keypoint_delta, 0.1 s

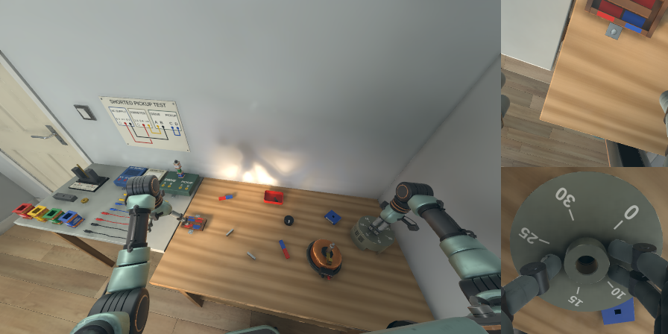R 553 679 362, 0 100 0, -88 0 -48, 40, tips 0 -29 146, 12 28 147, -12 28 147. L -337 633 349, 0 100 0, 99 0 14, 126, tips 0 75 145, 12 -74 147, -12 -74 147. Base. Camera 791, 0 67 74, 100 0 0

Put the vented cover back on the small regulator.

R500501500490499495510500506t500507500i500494500m500494500 L500500500500500500500500500 B500500500
